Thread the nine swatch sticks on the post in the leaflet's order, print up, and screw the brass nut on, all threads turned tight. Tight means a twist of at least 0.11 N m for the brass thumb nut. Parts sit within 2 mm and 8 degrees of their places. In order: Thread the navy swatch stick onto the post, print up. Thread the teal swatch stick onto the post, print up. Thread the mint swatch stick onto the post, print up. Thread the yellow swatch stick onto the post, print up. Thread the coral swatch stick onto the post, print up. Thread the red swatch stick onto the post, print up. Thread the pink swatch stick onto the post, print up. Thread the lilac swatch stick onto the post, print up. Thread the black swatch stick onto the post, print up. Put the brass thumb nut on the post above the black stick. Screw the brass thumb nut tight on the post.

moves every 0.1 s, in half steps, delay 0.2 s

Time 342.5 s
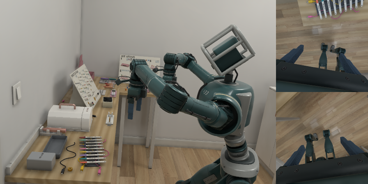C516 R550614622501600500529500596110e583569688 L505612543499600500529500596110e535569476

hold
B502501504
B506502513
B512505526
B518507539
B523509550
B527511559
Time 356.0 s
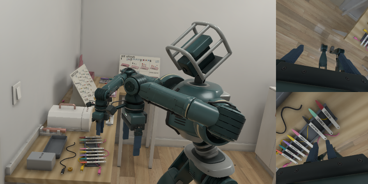C516 R463662588500600500528500596024e492595656 L503612465500600499467501594110e567569428

R497498394498462500500e456490408
R495504398498462500500e464502411
R496516408500466500500
R497526434500476502500
R499536468498488502500
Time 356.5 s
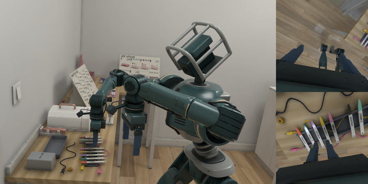C516 R462662558500600500491500600024e477594631 L503612465500600499467500594110e567569428

R499532492498496500500
hold
R500502500
hold
hold
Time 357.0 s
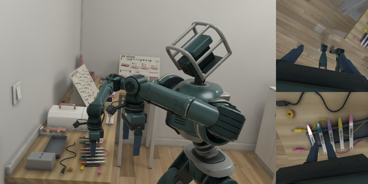C516 R461669549500600500479500598024e475598622 L503612465500600499467501594110e567569428

hold
R498518502
R498534502
R500534502
R500524500
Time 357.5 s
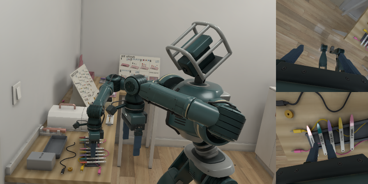C516 R461672550500600500480500598024e475598622 L504612465500600499467500594110e567569428

R500512500
hold
hold
R500500500500500500476
hold
hold
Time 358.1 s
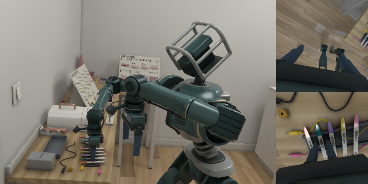C516 R461676550500600500479500598024e475601621 L503612465500600499467500594110e567569428

hold
hold
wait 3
R500476500
R501452506500502500500
R501438530500510500500
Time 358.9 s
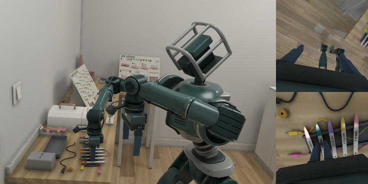C516 R461676550500600500479500598011e475601621 L503612465500600499467500594110e567569428

R502438558500522500500
R503458582500530500500
R502484598502536500500
R503496604502540498500e542490590
R505500606500540498500
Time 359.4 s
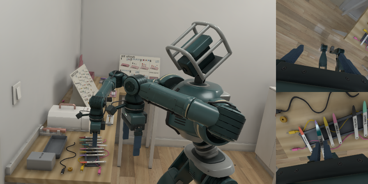C516 R462662561499600499494501600011e479595634 L503612465500600499467500594110e567569428

R505500606500540500500
R503500606502540500500
R503500604502538500500
R505500604500538500500
R503500606500540500500
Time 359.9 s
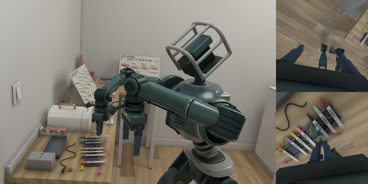C516 R463661590500600500532500595011e494595658 L503612465500600499467500594110e567569428

R503500606500540500500
R503500604502538500500
R505500604502538500500
R505500606500540498500
R505498606500540500500
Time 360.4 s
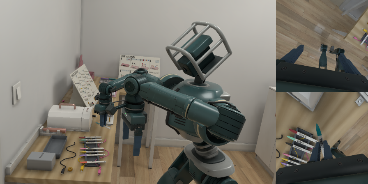C516 R465661616500600499562501579011e515597675 L503612465500600499467500594110e567569428

R503498604502538500500
R503500604502540500500e556512514
R505500604500540500500e551516511
R505500604500538500500
R505500604500538500500
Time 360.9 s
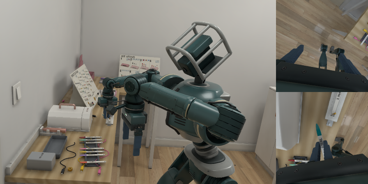C516 R466661648500600500588500547011e534599681 L503612465500600499467500594110e567569428

R505502604502538500500
R504504594502536500500
R502512576500530500500
R501524546500518500500
R500530518e502504500
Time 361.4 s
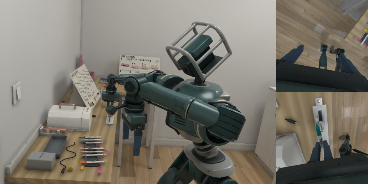C516 R468662676500600500599500512011e543601683 L503612465500600499467500594110e567569428

R500520502e502506500
hold
R500500500
hold
hold
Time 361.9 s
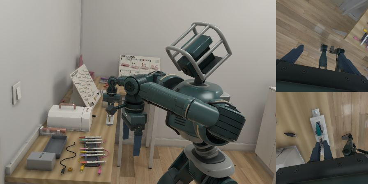C516 R469667682500600500600500504011e543601683 L503612465500600499467500594110e567569428

R498502500
R498504500
R500508500
R500514498
R500526498
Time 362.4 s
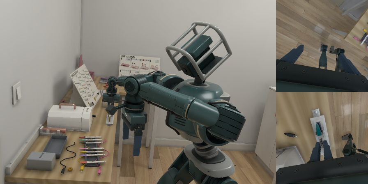C516 R468667683500600500600500504011e543601683 L503612465500600499467500594110e567569428

R500534500
R500532500
R500524500
R500514500
hold
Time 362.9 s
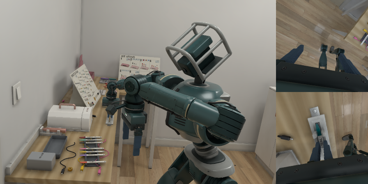C516 R468675682500600500600500504011e541601683 L503612465500600499467500594110e567569428

hold
R500500500500500500513
hold
hold
hold
R500488500
